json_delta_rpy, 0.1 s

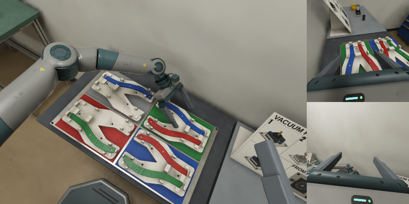R 457 -305 569, 87 50 -7, 47 -85 -24, 128. L 679 -153 91, -18 -78 -60, -98 13 12, 128. Base. Camera 290 -113 803, 46 14 -88, 49 -86 13

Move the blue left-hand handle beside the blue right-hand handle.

{"left": {"position": {"x": 8.1, "y": 5.7, "z": -3.9}, "rotation": {"roll": 1.5, "pitch": -0.9, "yaw": 0.7}}}
